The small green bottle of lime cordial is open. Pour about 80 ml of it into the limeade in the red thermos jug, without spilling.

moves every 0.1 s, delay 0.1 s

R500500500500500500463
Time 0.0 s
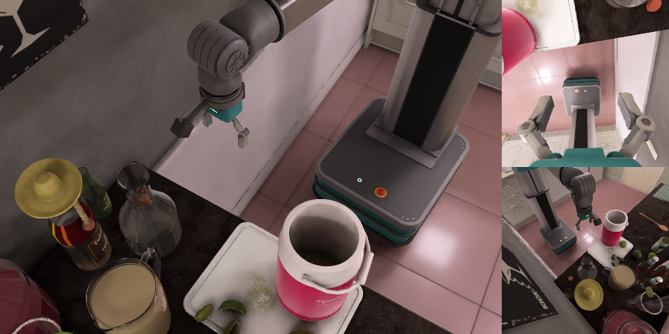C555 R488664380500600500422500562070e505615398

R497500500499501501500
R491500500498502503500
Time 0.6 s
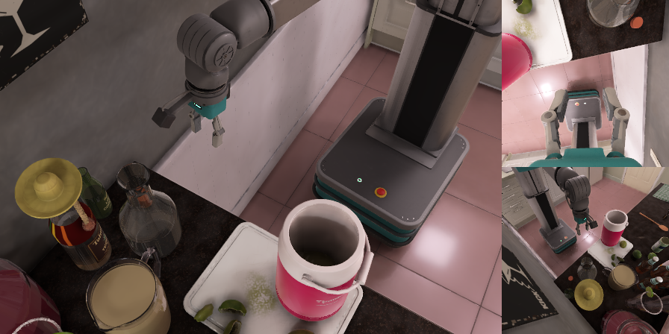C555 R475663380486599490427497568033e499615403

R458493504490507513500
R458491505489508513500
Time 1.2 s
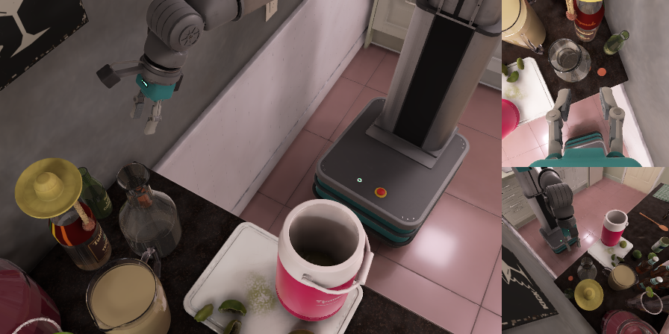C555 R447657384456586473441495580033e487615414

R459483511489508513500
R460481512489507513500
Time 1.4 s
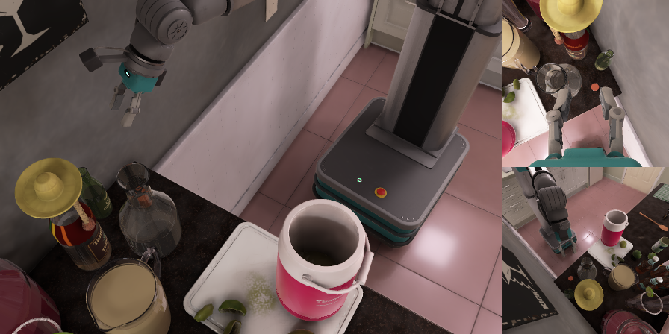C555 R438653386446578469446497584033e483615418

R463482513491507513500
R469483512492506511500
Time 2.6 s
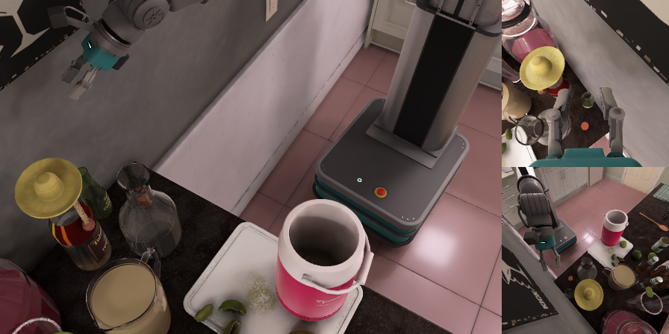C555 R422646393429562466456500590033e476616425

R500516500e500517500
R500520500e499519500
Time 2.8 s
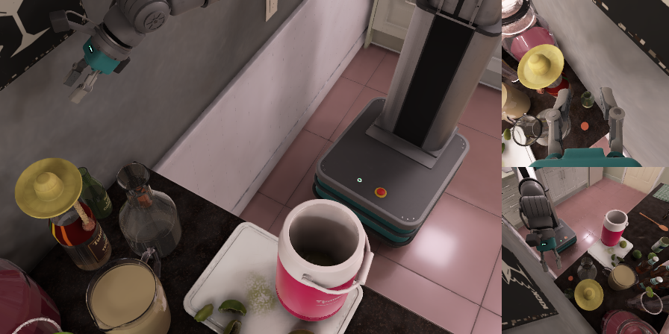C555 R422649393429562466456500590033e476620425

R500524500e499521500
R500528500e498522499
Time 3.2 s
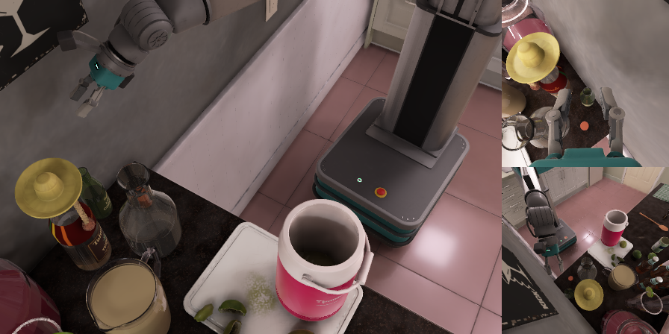C555 R422659392430563466456500590033e476630424

R500524500e500521500
R500526500e500522500
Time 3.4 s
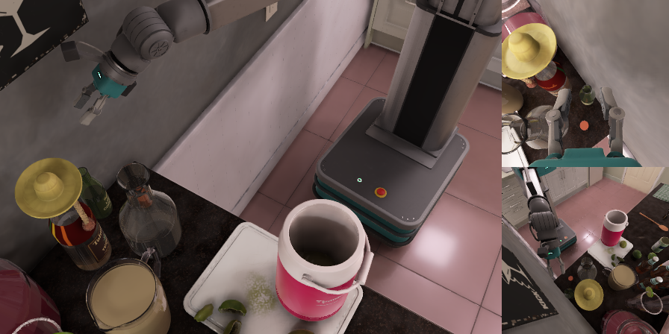C555 R422664392430563466456500590033e476635424

R501526500e500522500
R500525500e500522501
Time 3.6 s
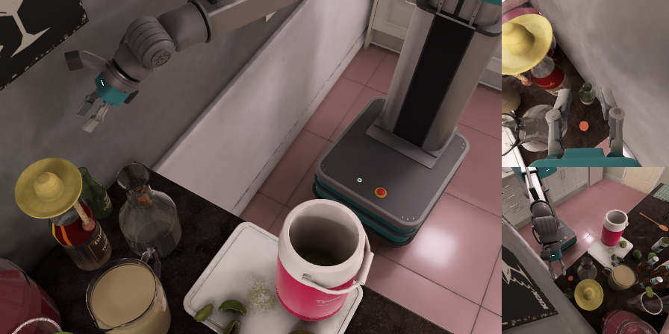C555 R422669392430563466456500590033e476640424

R500525501e500522501
R500525501e500522501
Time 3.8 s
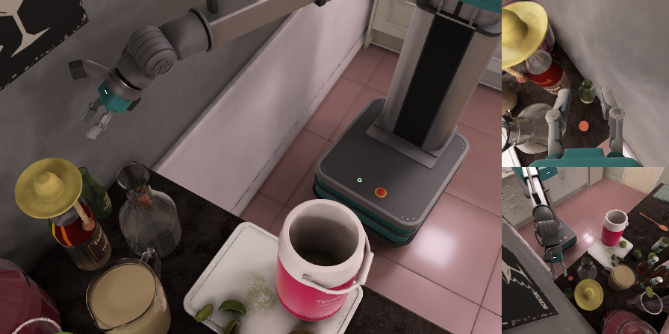C555 R422674392430563466456500590033e476645424

R500525500e500522500
R500524500e500522500
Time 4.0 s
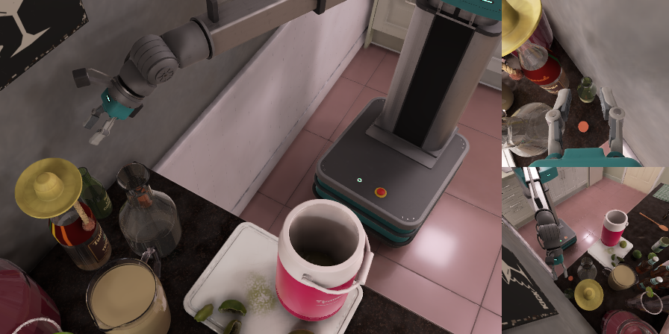C555 R422679393430563466456500590033e476650424

R500526500e500522500
R501525500e500521500
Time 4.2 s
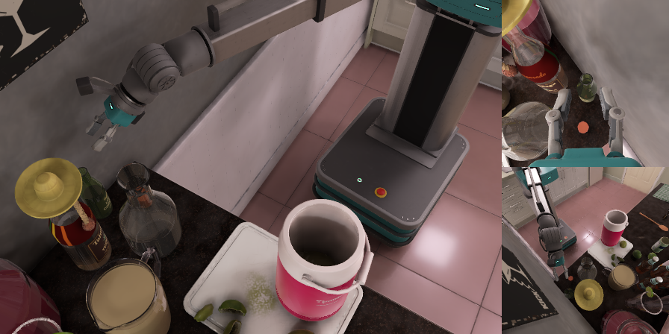C555 R422684393430563466456500590033e476655424

R500525500e500522500
R500525500e500522500
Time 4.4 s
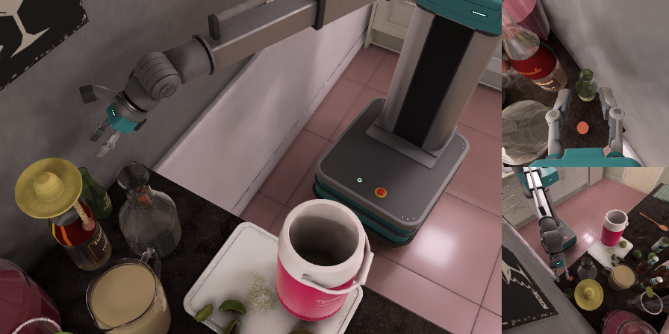C555 R422689393430563466456500590033e476660424

R500524500e500522500
R500524500e500522500
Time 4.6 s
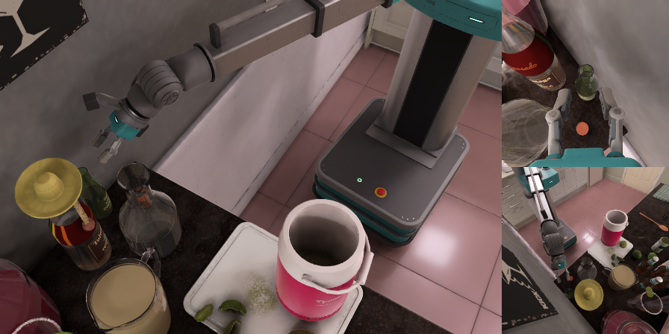C555 R422694393430563466456500590033e476665424

R500525500e500522500
R500525500e500522500
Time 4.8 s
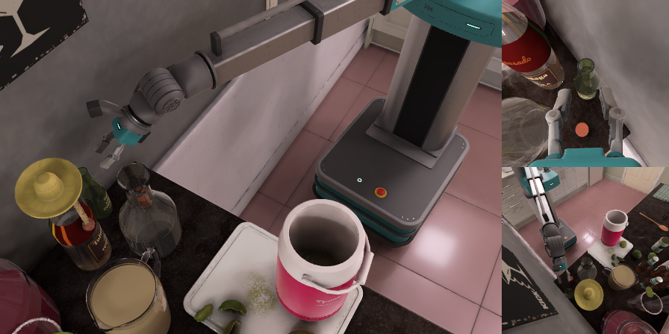C555 R422699392430563466456500590033e476670424

R500522500e501522501
R501517500e502520502
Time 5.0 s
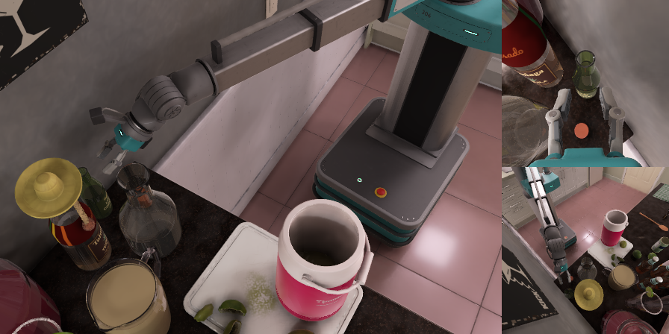C555 R422704392430563466456500590033e476675424

R501511501e502513501
R500505501e500506501
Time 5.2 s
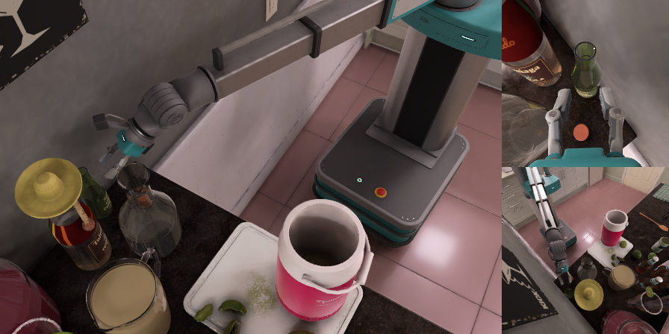C555 R422708392429562466456500590033e476678425

hold
hold
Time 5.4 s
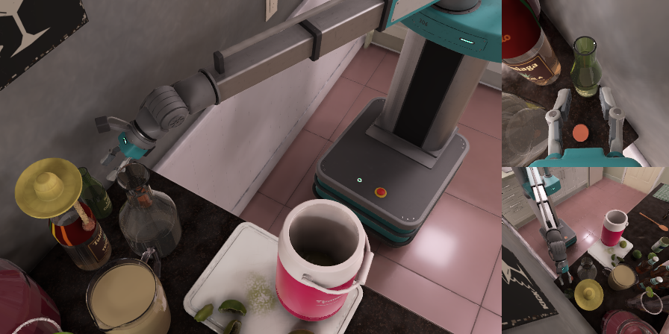C555 R422709393429562466456500590033e476678425

hold
hold
R497499498
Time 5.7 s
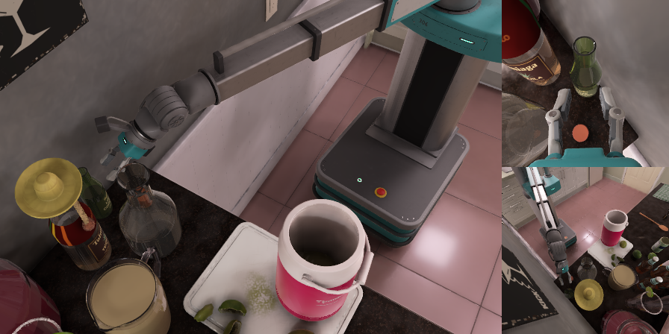C555 R422708393429562466456500590033e476678425

R493499496500500501500
R488499494
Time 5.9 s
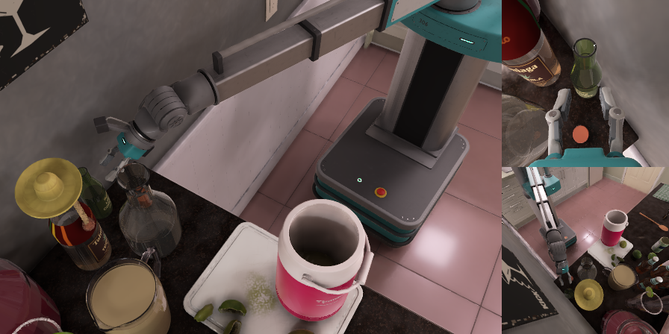C555 R420708392429561466456500590033e475678424

R485498493499500501500
R485498493
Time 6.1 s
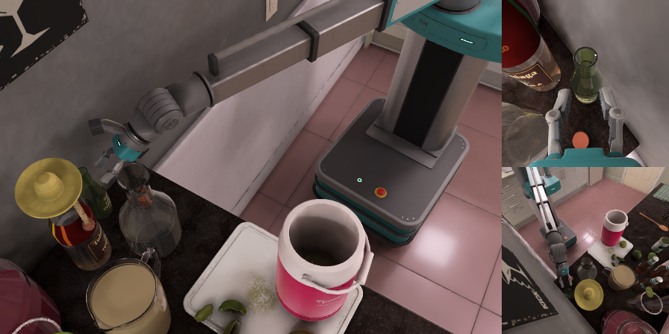C555 R417708390429561465456500590033e472678422

R487498494
R489498495500500501500
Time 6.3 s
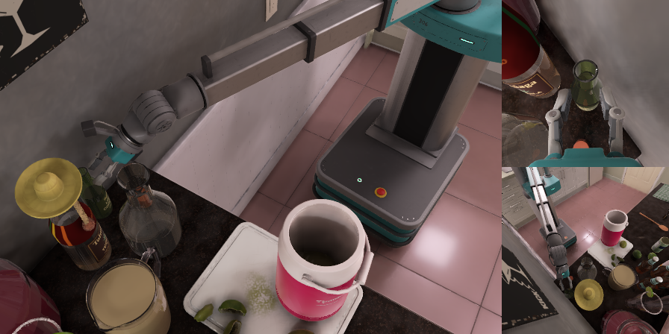C555 R414708389428561465456500590033e469678421

R491499496
R494500497
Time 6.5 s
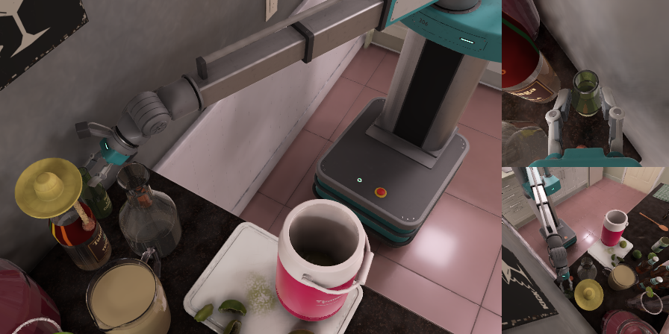C555 R412707388428560465456500590033e467678420

R497500498
R499499499499500501500
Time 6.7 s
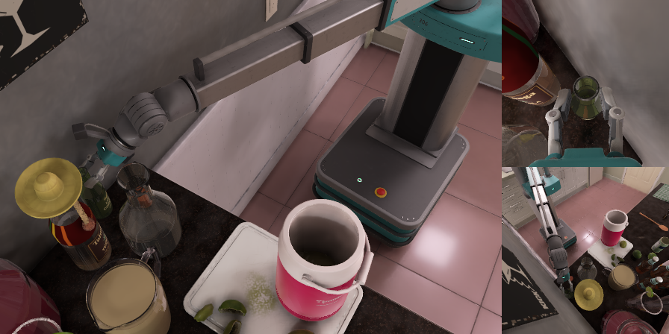C555 R411707387428560465456500590033e466678419

hold
R500500501
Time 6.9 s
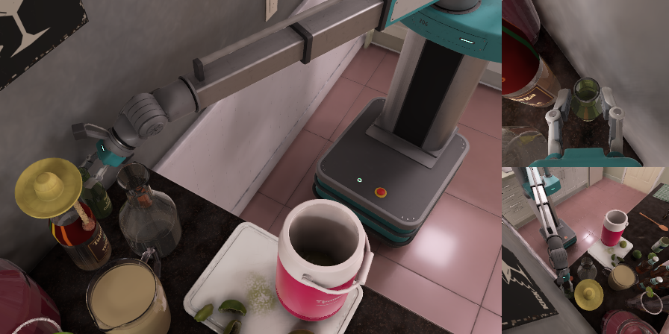C555 R411707387428559465456500590033e466678419

hold
hold
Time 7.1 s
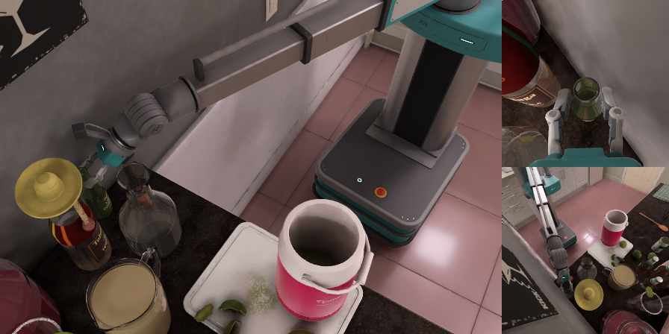C555 R411707387428559465456500590033e466678420

hold
R500500500500500500467
hold
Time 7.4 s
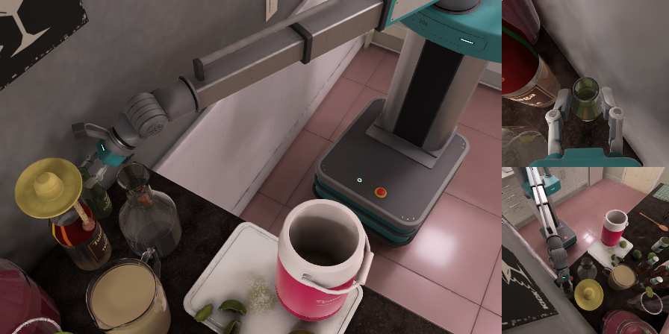C555 R411707387428559465456500590033e466678420

hold
hold
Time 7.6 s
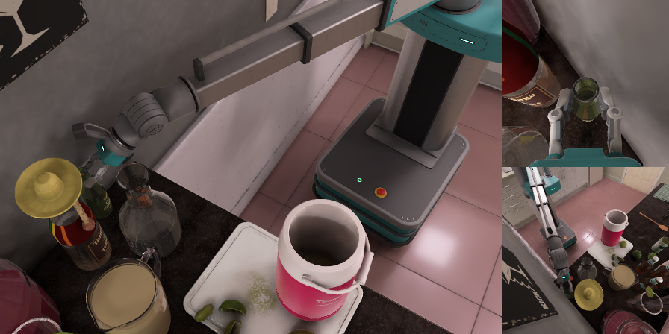C555 R411707387428560465456500590027e466678420

hold
hold
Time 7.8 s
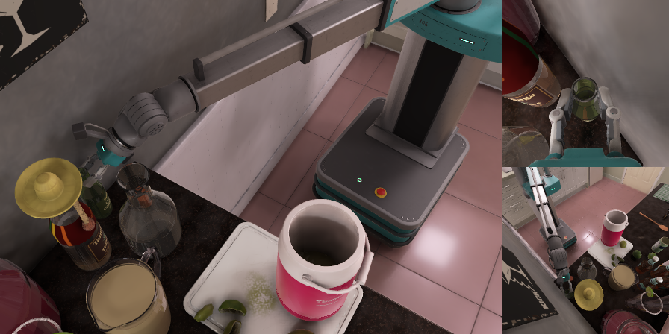C555 R411707387428560465456500590027e466678420

hold
hold
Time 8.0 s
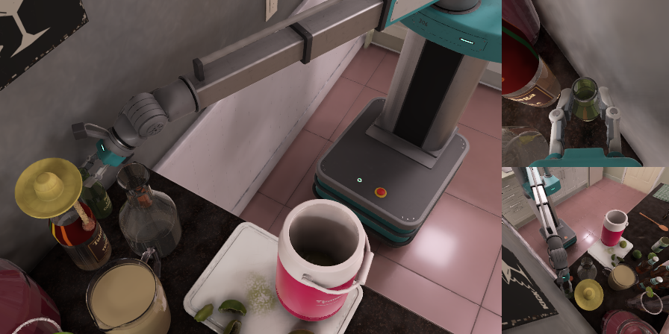C555 R411707387428560465456500590027e466678420

R502498500500500501500
R503497501499499502500
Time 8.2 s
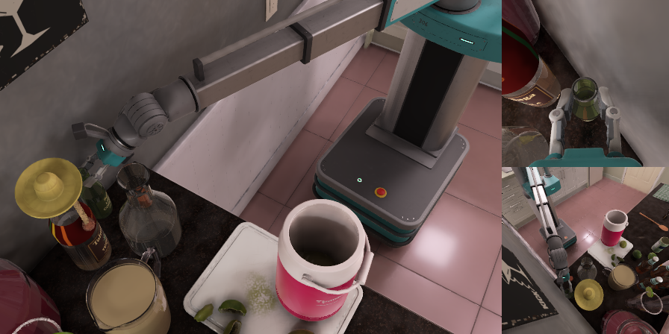C555 R411707387427559465456500590027e467678420

R505495502498499503500
R507494503498498503500
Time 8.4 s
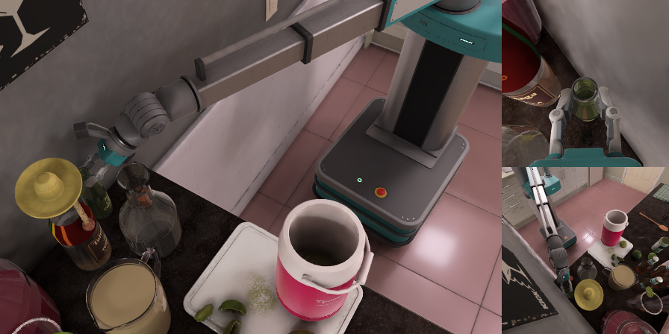C555 R412706388427557463455500590027e468678421

R509496503499495502500
R510497503500492501500
